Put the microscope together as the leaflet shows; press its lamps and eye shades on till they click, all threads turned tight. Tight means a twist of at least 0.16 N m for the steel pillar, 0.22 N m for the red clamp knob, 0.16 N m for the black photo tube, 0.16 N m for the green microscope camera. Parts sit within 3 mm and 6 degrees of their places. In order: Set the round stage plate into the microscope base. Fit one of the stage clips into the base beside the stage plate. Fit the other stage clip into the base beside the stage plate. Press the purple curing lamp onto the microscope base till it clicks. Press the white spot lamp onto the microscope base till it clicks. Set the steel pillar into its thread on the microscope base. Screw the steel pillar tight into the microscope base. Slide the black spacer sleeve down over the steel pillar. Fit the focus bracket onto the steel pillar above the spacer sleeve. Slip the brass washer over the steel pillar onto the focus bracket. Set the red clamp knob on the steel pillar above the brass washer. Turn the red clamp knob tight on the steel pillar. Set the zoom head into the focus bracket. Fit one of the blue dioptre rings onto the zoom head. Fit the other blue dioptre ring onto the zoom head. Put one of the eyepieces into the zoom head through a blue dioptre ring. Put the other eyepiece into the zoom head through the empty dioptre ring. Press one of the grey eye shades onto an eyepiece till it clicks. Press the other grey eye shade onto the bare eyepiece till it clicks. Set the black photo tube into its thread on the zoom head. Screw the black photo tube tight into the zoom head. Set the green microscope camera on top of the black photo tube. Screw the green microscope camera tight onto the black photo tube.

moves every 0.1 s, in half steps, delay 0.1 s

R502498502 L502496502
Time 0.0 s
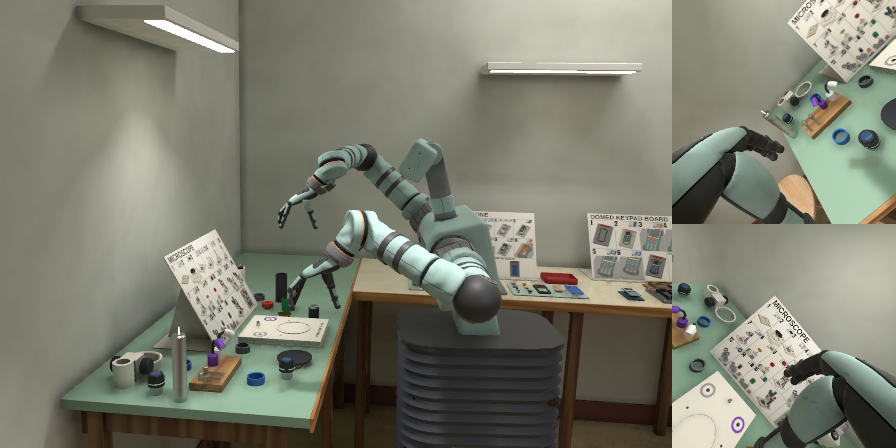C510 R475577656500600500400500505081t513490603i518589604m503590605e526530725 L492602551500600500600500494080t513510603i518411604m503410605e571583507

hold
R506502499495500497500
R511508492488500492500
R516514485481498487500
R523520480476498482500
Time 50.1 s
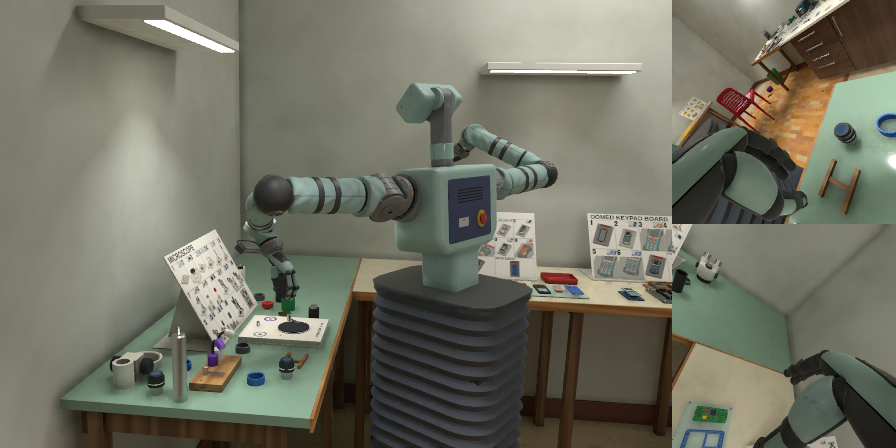C510 R605555782500600500422500562081t513490603i518589604m503590605e679542732 L464618606501600500419500559021t512477605i520443605m506443605e469541565

L430514403
L425516409
L418520417
L413526423
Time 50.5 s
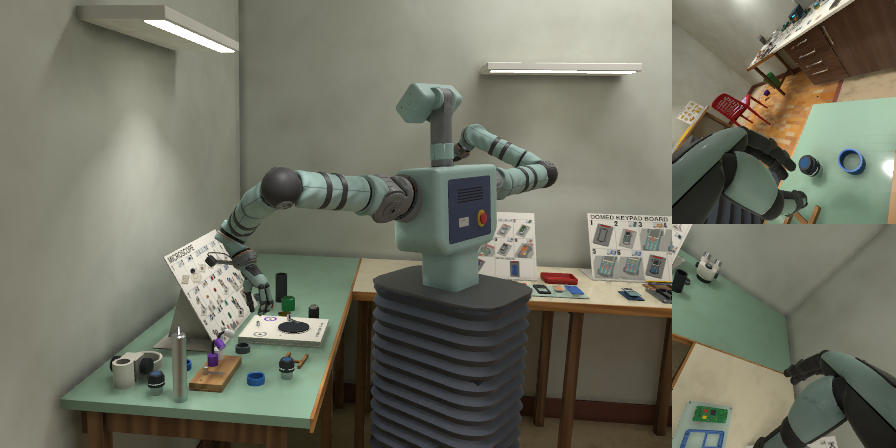C510 R605555782500600500422500562081t513490603i518589604m503590605e679542732 L449622589501600500419501559021t512477605i520443605m506443605e472539561

L409534431
L412540440
L423544455
L439546469499500504500
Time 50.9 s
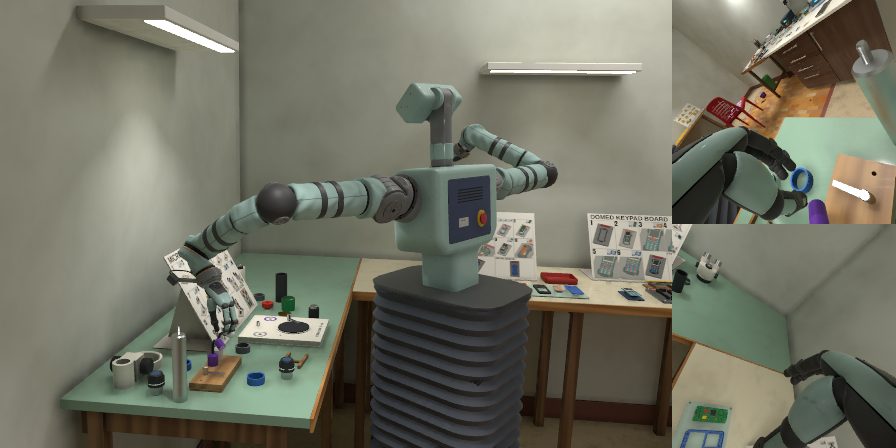C510 R605555782500600500422500562081t513490603i518589604m503590605e679542732 L430631576502600500419501559021t512477605i520443605m506443605e468551565

L465544483
L484536491
L495518496
hold
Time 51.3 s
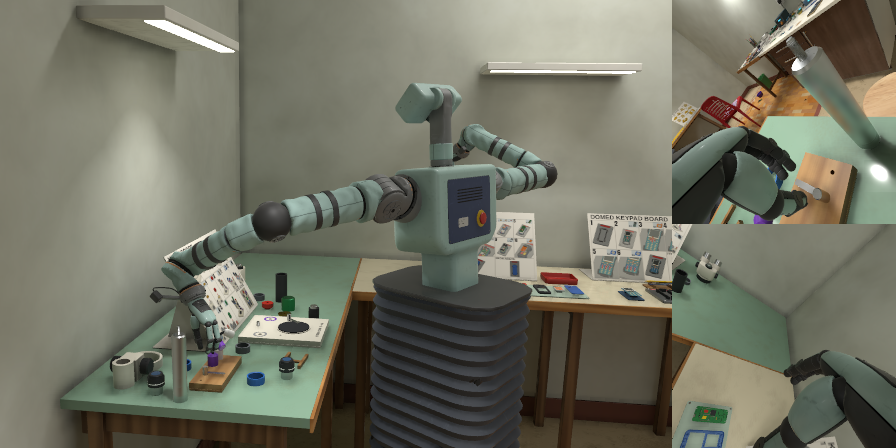C510 R604555782500600500422500562081t513490603i518589604m503590605e679542732 L424639574501600500419500559021t512477605i520443605m506443605e466560570

L501498498
hold
L500500500
L499516502
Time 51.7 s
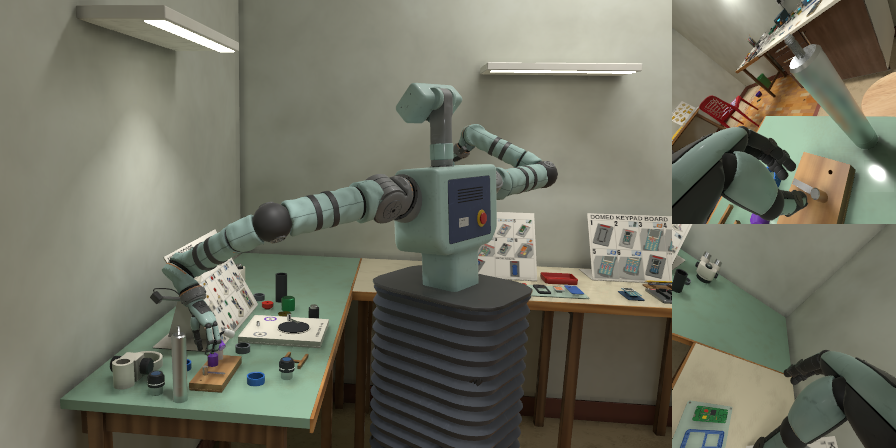C510 R605555782500600500422500562081t513490603i518589604m503590605e679542732 L424640574500600500419500559021t512477605i520443605m506443605e466560570

L499532502
L500538500500502500500
L500536500
L500532500
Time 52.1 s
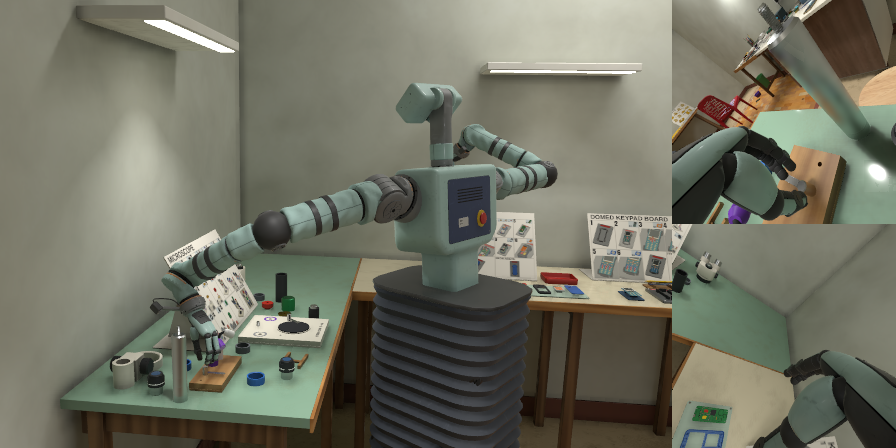C510 R605555782500600500422500562081t513490603i518589604m503590605e679542732 L424647574500600500420500560021t512477605i520443605m506443605e466567573

L503526500
L503514500
hold
hold
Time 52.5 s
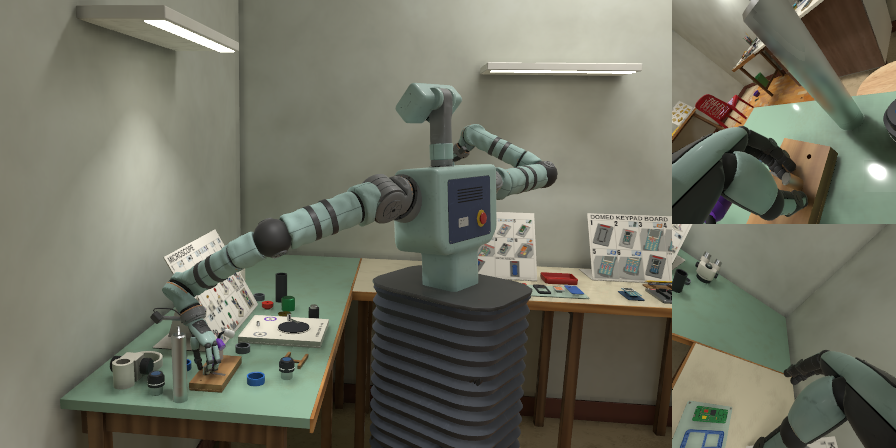C510 R605555782500600500422500562081t513490603i518589604m503590605e679542732 L424651575500600500420500560021t512477605i520443605m506443605e466570575

Lt500496500i500502500m500503500
Lt500494500i500504500m500505500
Lt500494500i500504500
Lt500494500i500505500m500505500
Lt500494500i500505500m500505500
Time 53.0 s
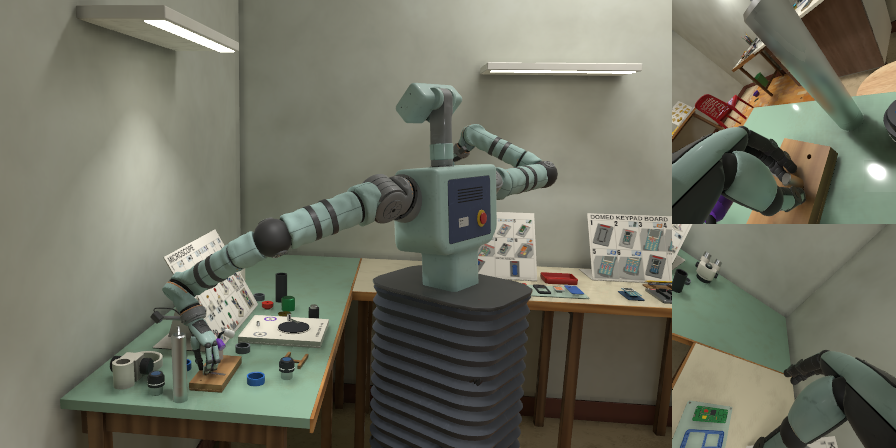C510 R605555782500600500422500562081t513490603i518589604m503590605e679542732 L424651574500600500420500560012t512472605i520447605m506447605e466570575

Lt500494500i500505500m500505500
Lt500499499i500505500m499500500
Lt501495498i500501499m499502499
Lt501491497i499502499m499503498
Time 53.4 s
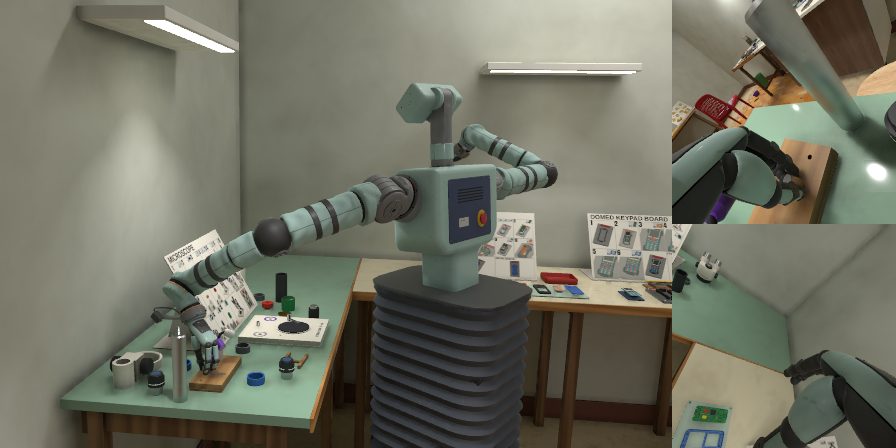C510 R605555782500600500422500562081t513490603i518589604m503590605e679542732 L424651574500600500420500560007t512470605i520451606m505449606e466570575

Lt501490497m500504499
L501498498t501493498m500503499
hold
L501496498t500494498i500503499
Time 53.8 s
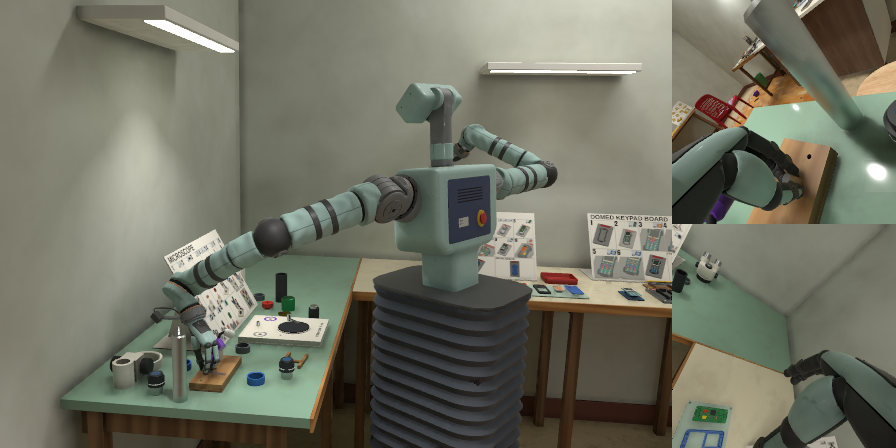C510 R605555782500600500422500562081t513490603i518589604m503590605e679542732 L424651574500600500420500560006t513469605i520450606m505450605e466570575

L501486498
L501474498
L501460498
L501452498
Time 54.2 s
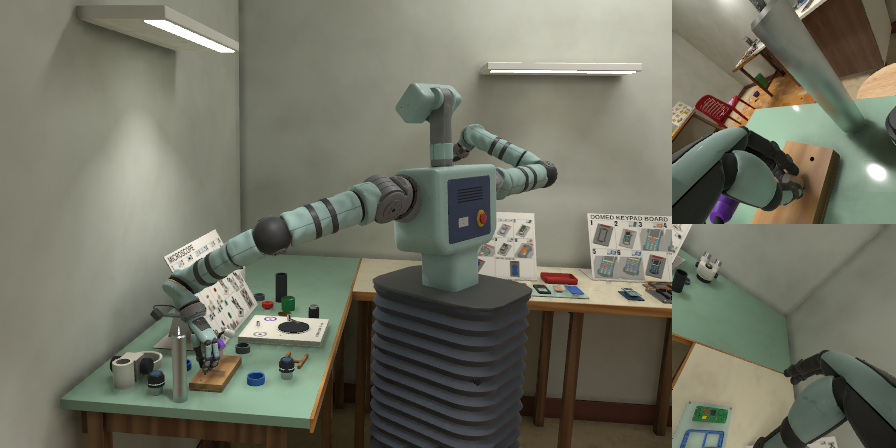C510 R604555782500600500422500562081t513490603i518589604m503590605e679542732 L424647574500600500420500560006t512469605i520451605m505450605e466566573

L501458498
L503468500t500493498i499503499m500504499
L503480500
hold
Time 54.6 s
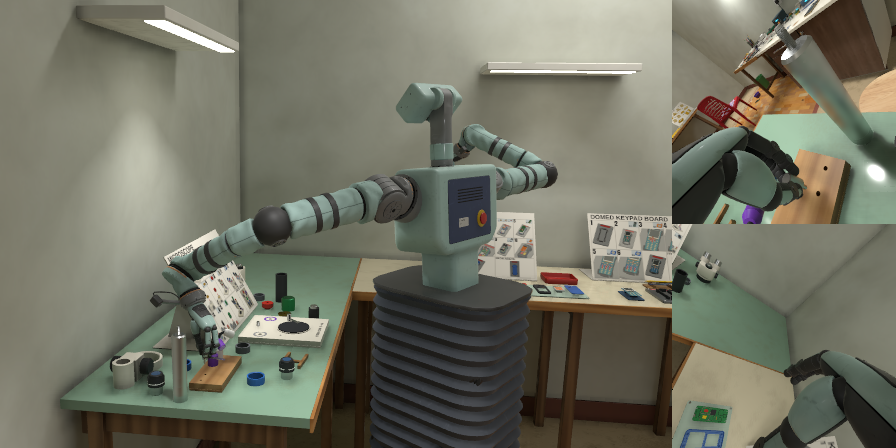C510 R605555782500600500422500562081t513490603i518589604m503590605e679542732 L424640574500600500420500560006t512469605i520451605m505450606e466561570

L500498500m500504498
hold
L501494498
L501474498
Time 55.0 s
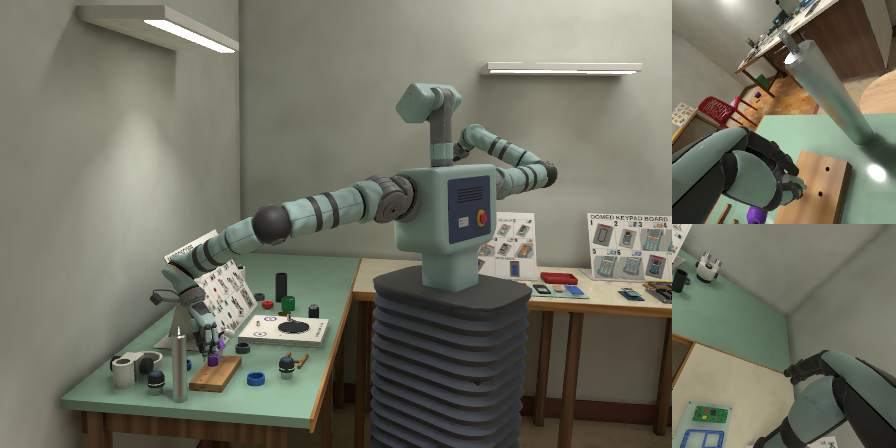C510 R605555782500600500422500562081t513490603i518589604m503590605e679542732 L424640574500600500420500560006t512469605i520451605m505450605e466561570

L504456498
L521454500500496500500t500492498i499504499
L543462502501494498500
L570474510501488498500
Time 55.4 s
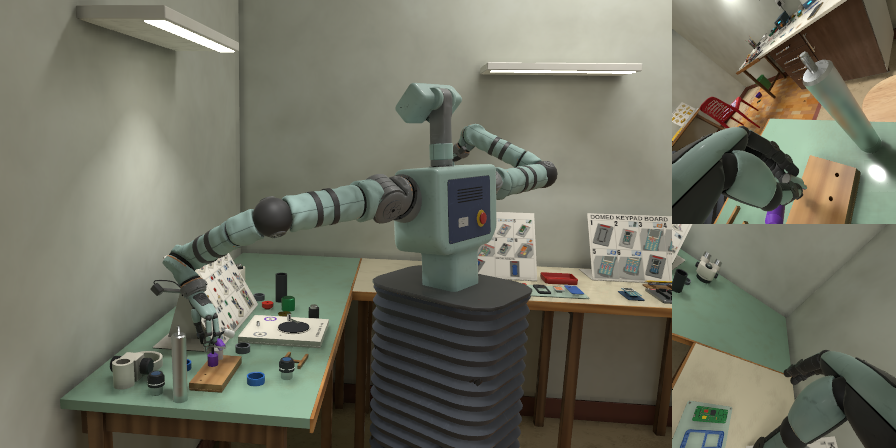C510 R605555782500600500422500562081t513490603i518589604m503590605e679542732 L427632575500600500419500558006t512469605i520451605m505450605e468552565

L595486518501482498500t501491497
L607492528501480498500
L607494541503476497500
L601496557503474497500
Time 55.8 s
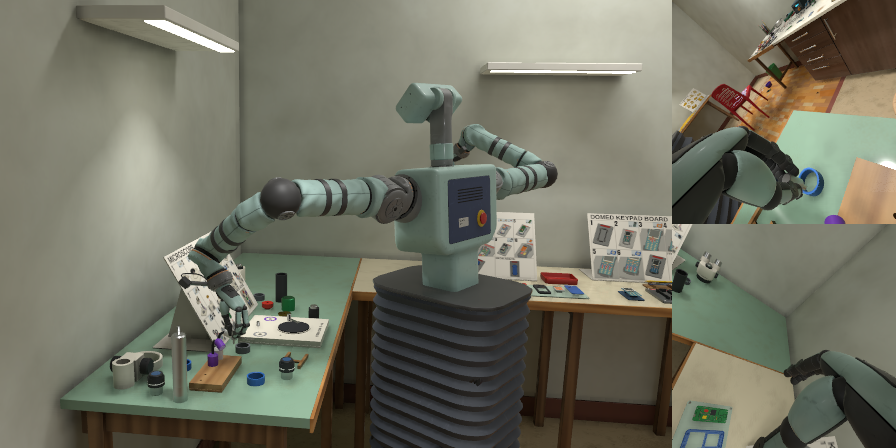C510 R605555782500600500422500562081t513490603i518589604m503590605e679542732 L447630580499600500412499548005t512468605i520451605m505450605e474541558

L592500571501472496500
L576504583502472494500e491504511
L560506596504472495500e483524517
L540510608503472497500
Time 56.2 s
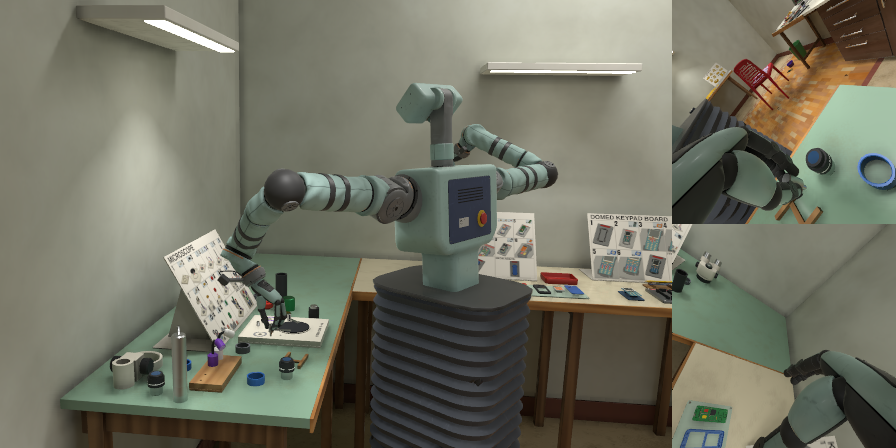C510 R605555782500600500422500562081t513490603i518589604m503590605e679543732 L465630597500600501404500529005t512468605i520451605m505450605e472541560

L521512610503472497500
L506516613504472498500
L492520611504474498500
L480524604503478500500
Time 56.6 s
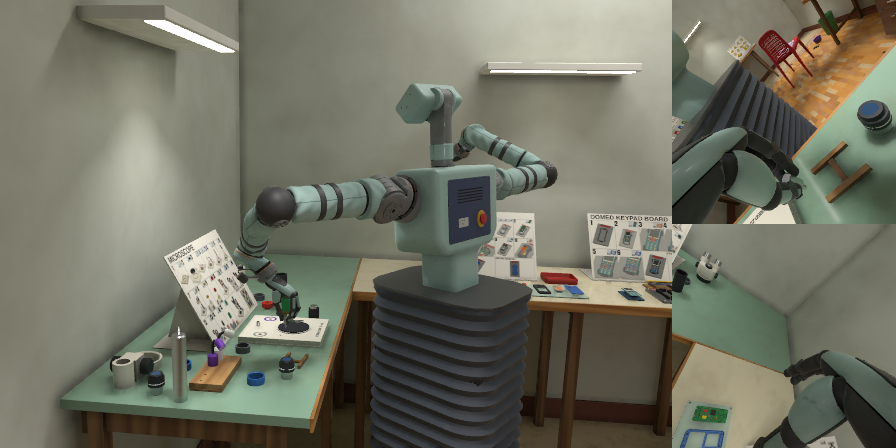C510 R605555782500600500422500562081t513490603i518589604m503590605e679542732 L468635624501600502400501506005t512468605i520451605m505450605e466555569

L475528591503482500500
L478532566503486500500
L483534541502490501500
L492532522
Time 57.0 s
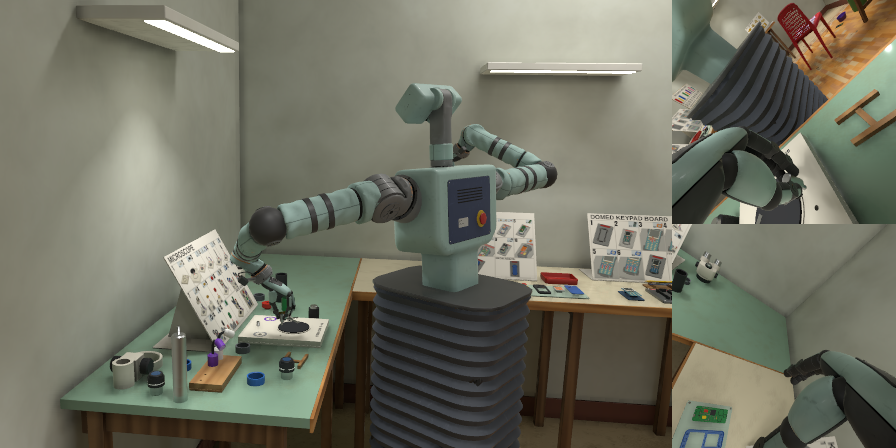C510 R605555782500600500422500562081t513490603i518589604m503590605e679542732 L464641638502600503400502497005t512468605i520451605m505449605e462566580

L498526506502498501500
L501514498
Lt500495499
hold
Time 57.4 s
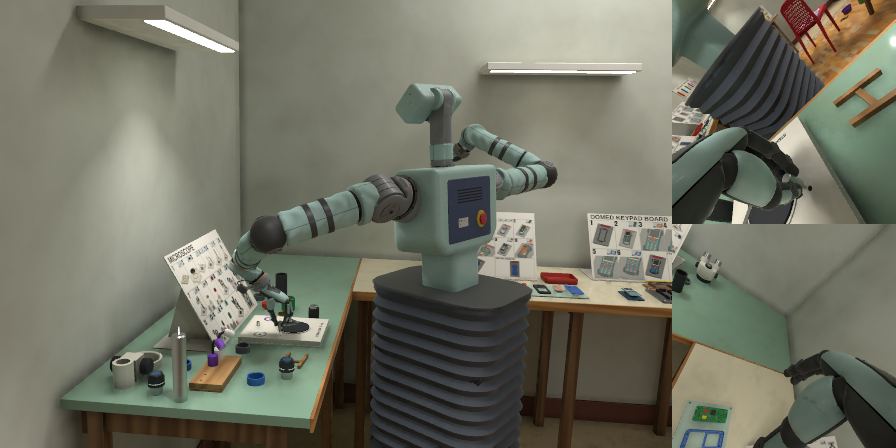C510 R605555782500600500422500562081t513490603i518589604m503590605e679542732 L463646640502600504400502495005t512468605i520451605m505449605e463569581

hold
Li500503499m500503499
L501498498
hold
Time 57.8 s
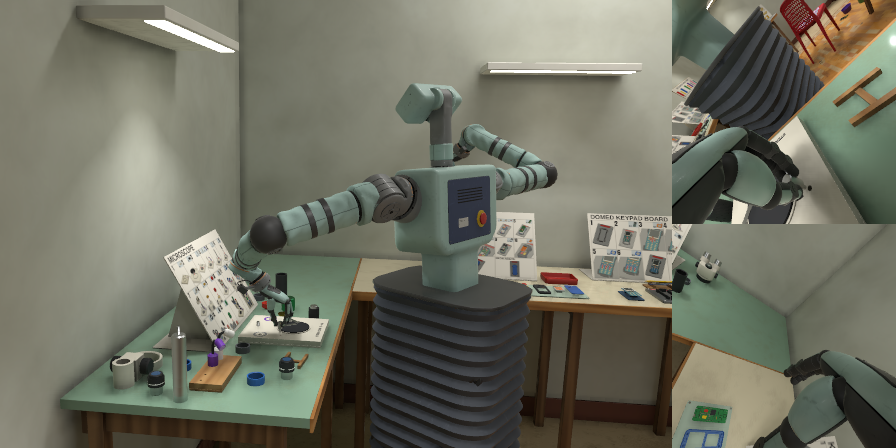C510 R605555782500600500422500562081t513490603i518589604m503590605e679542732 L463646640501600504400502495006t512469605i520452605m505450605e463569581

L502498501
hold
L501498498
hold
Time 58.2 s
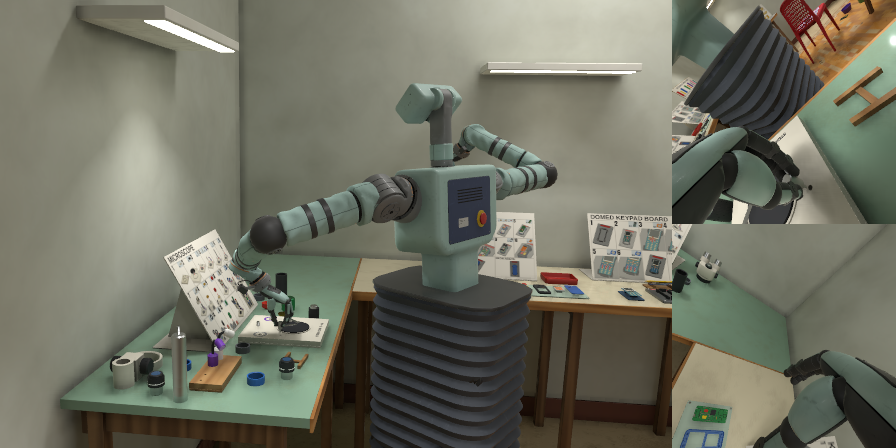C510 R605555782500600500422500562081t513490603i518589604m503590605e679542732 L463646641501600504400501495006t512469605i520452605m505450605e463569581

hold
L501500498500498500500t501493498i499502499
L501502496502494501500
L501502496502492501500
L503502497502492501500
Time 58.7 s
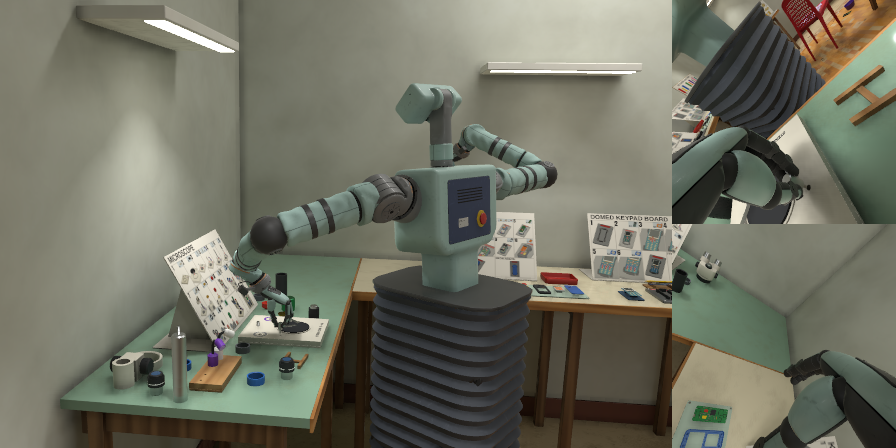C510 R605555782500600500422500562081t513490603i518589604m503590605e679542732 L463647640501600504400501491006t512469605i520451605m505450605e463569580

L501504498
L501506498
L501506498
L501506498
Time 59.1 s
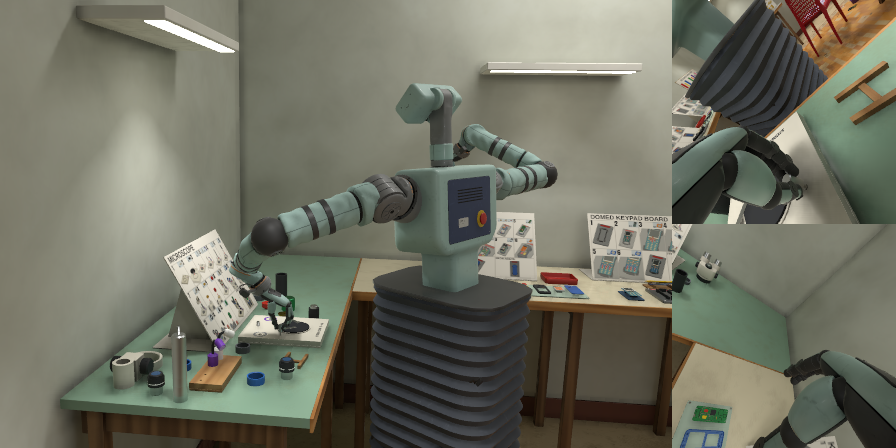C510 R605555782500600500422500562081t513490603i518589604m503590605e679542732 L463648640500600505401501489006t512469605i520451605m505450605e463570580

L501508498
L501508498
L501508498
L501506498
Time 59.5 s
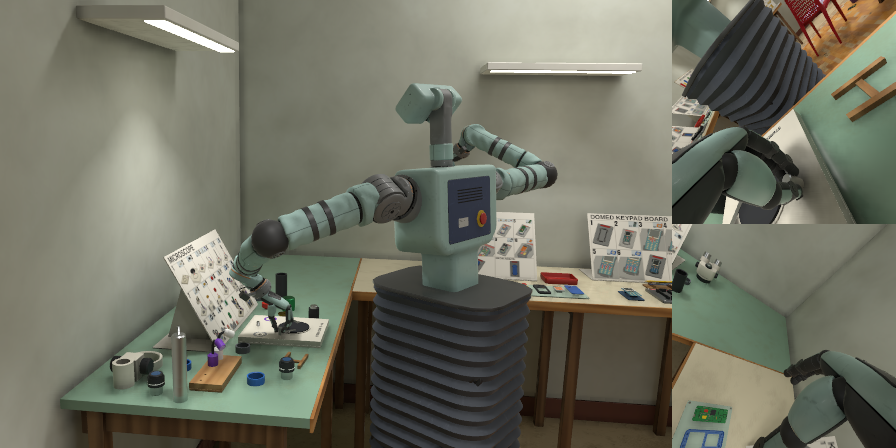C510 R605555782500600500422500562081t513490603i518589604m503590605e679542732 L463651640500600505401501489006t512469605i520451605m505450605e464572581

L501502498
L501498498t502492498
hold
Lm500504499
Li499503499
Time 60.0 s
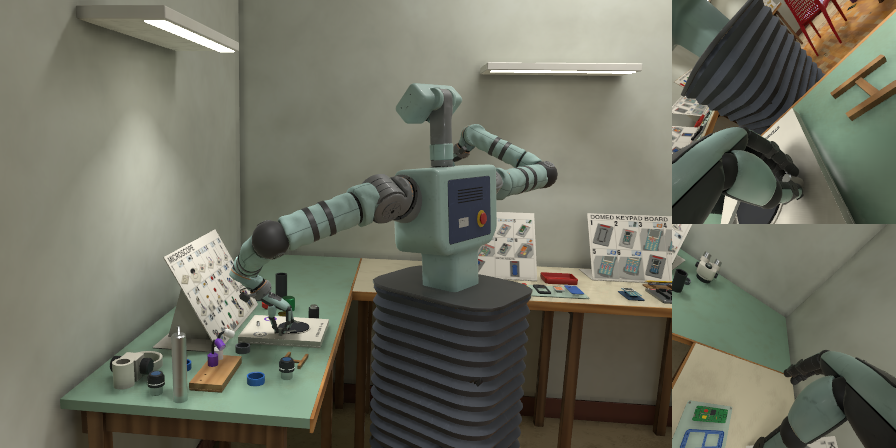C510 R605555782500600500422500562081t513490603i518589604m503590605e679542732 L463651640500600505401501489006t512469605i520451605m505450605e464572581

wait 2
L498498499t500495498i500502499m500502499
Lt500499500i500501500m500501500
Lt500501500i500499500m500499500
L501498498t500502500i500498500m500498500
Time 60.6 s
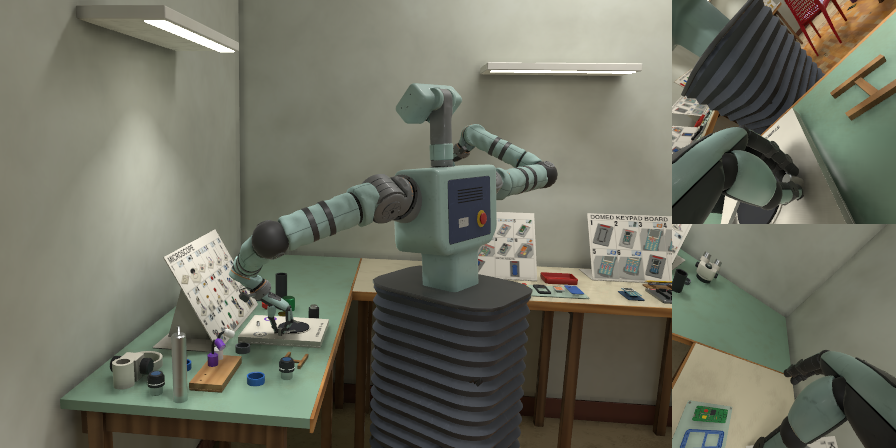C510 R605555782500600500422500562081t513490603i518589604m503590605e679542732 L463651640500600505401501489007t512470605i520450605m505450605e464572581

Lt500502500i500497500m500497500
Lt500503500i500497500m500497500
Lt500508499i500494500m500492500
Lt501506499i500496500m500492500
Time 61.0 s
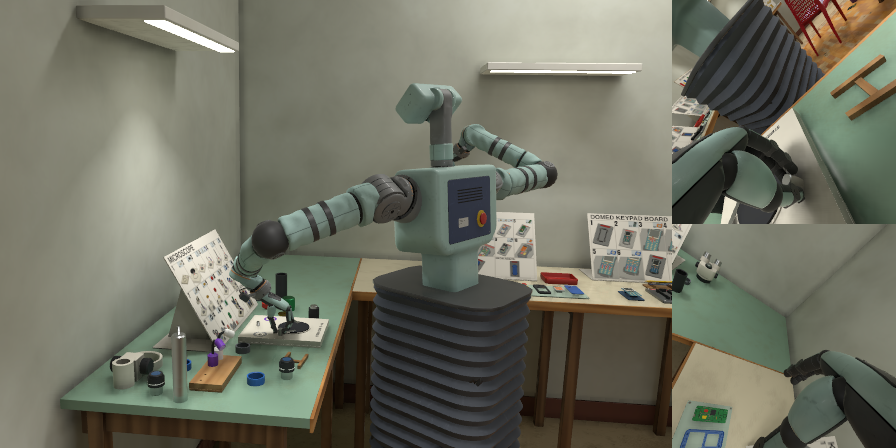C510 R605555782500600500422500562081t513490603i518589604m503590605e679542732 L463651640500600505401501489015t512474605i520447605m505446605e464572581

Li500498500m500493500
Lt500501500m500498500
L501492498m500501500
L501478498
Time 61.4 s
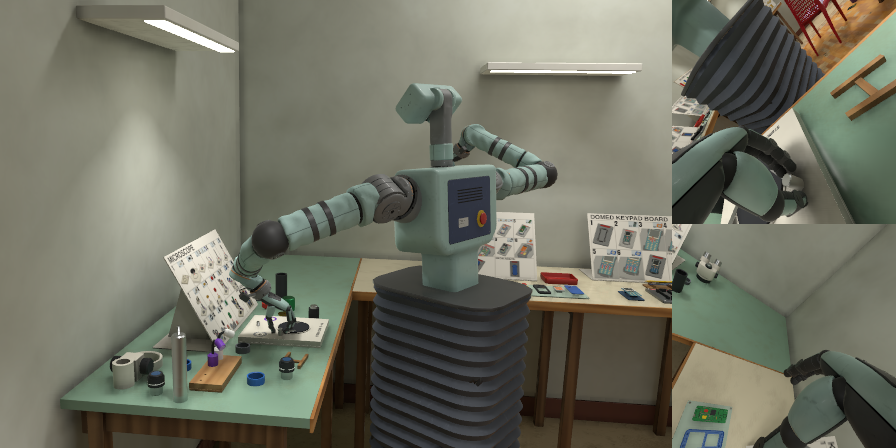C510 R605555782500600500422500562081t513490603i518589604m503590605e679542732 L463650640500600505401501489022t513478605i520444605m505440605e464572581

L501462498m500503500
L501450498m500503500
L495434493t500505500i500495500m500497500
L487412481498500499500t500509500i500490500m500492500
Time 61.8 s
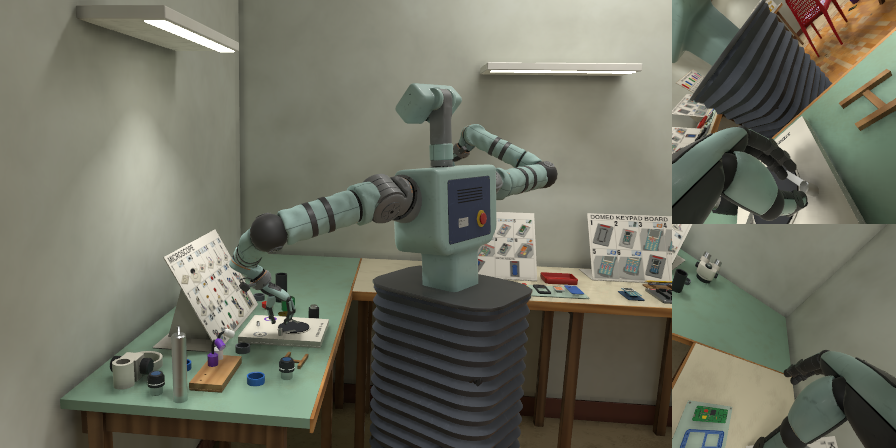C510 R605555782500600500422500562081t513490603i518589604m503590605e679542732 L462637639500600505401500489025t512480605i520442605m505441605e463565578

L477402465498498499500
L463406448498498499500i500495500
L449420430497498497500
L440438417496498499500
